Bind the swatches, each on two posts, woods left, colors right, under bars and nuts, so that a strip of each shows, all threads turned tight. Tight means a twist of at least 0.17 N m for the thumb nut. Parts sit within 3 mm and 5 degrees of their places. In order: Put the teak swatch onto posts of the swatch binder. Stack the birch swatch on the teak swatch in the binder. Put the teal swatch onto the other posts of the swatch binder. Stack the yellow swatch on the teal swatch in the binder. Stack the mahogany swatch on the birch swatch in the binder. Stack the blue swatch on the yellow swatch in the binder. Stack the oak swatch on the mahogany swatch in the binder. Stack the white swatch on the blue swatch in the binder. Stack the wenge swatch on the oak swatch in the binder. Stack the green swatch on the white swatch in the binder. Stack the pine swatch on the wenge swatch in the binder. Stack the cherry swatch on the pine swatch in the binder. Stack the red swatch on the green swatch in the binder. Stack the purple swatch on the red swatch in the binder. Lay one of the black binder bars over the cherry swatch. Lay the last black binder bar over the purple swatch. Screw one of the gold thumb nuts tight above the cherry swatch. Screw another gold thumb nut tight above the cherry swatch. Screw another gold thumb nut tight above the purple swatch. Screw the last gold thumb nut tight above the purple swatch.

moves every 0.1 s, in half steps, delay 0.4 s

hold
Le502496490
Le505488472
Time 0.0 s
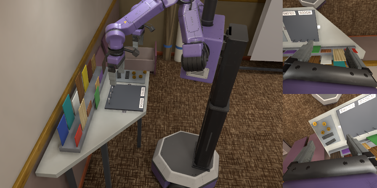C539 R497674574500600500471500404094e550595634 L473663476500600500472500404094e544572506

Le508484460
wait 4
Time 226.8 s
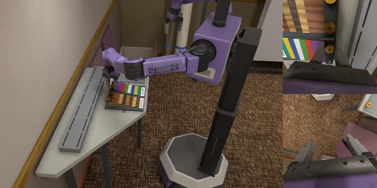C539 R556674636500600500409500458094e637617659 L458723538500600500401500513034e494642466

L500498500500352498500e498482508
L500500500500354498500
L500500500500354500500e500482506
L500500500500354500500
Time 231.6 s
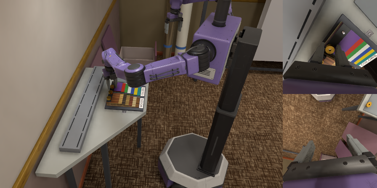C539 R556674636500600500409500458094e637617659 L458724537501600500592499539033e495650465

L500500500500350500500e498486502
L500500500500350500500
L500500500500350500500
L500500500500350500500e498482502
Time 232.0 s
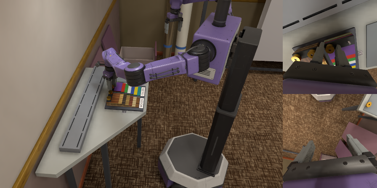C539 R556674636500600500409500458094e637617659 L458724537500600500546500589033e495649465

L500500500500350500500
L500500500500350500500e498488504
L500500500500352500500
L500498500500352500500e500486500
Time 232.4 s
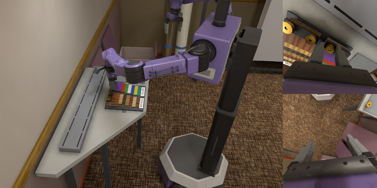C539 R556674636500600500409500458094e637617659 L458724537500600500461500592033e494646465

L500498500500350500500
L502498500500350500500e498484506
L500500500500350500500
L500500500502352500500e498486504
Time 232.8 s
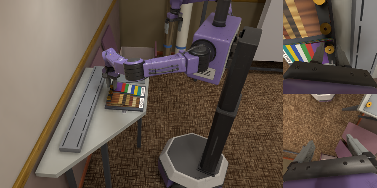C539 R556674636500600500409500458094e637617659 L458724537500600500405500530033e494644466

L500500500502352500500
L500500500502350500500e498482506
L500500500500350500500
L500500500500354500500e497482512
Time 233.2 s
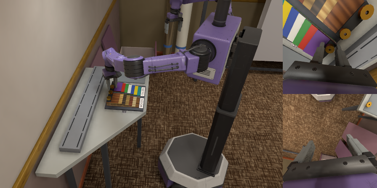C539 R556674636500600500409500458094e637617659 L458724538500600500415500447033e494641467

L500500500500370500500
L502500500500394500500
L500500498500432500500
hold
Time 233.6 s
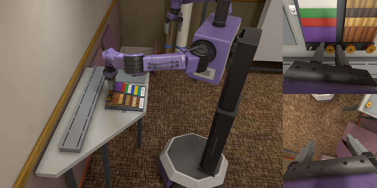C539 R556674636500600500409500458094e637617659 L458724537500600500485500401033e493637468

hold
L500498500
hold
hold
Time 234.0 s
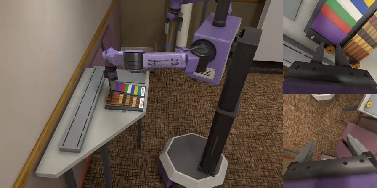C539 R556674636500600500409500458094e637617659 L458724537500600500542500409033e493634470

L500500500500532500481e500512494
L500500500500566500500
L500500500500606500500
L500500500500630500500e500520490
L500500500500642500500
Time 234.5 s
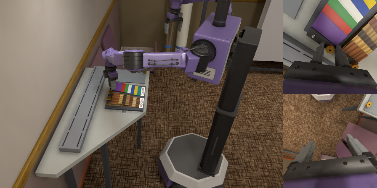C539 R556674636500600500409500458094e637617659 L458724537500600500543500410031e493634470

L500500500500648500500e502528490
L500500500500648500500
L500500500500650500500
L500500500500650500500e502520494
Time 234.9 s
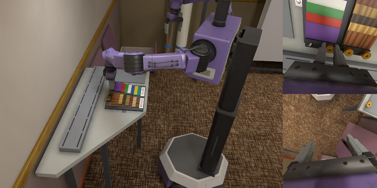C539 R556674636500600500409500458094e637617659 L458724537500600500485500401024e493636469

L500500500500650500500
L500500500498650500500e502520496
L500500500498648500500
L500500500498648500500e502524498
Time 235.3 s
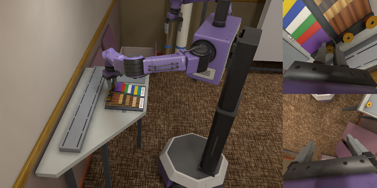C539 R556674636500600500409500458094e637617659 L458724537500600500415500447024e494640467

L500500500500646500500
R500500500 L500500500502456500500
hold
L500500500
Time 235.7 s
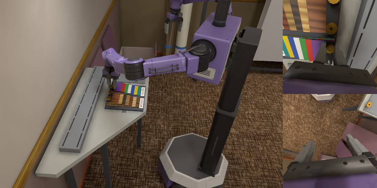C539 R556674636500600500409500458094e637617659 L458724537500600500404500529025e494643466

L500500500500442500500
hold
L500500500500512500500
L498498500500540500500
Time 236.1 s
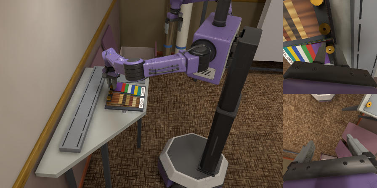C539 R556674636500600500409500458094e637617659 L458724537500600500406500535026e494644466

L498498502500568500500e502508496
L498498502500586502500
L498498500500576502500
hold
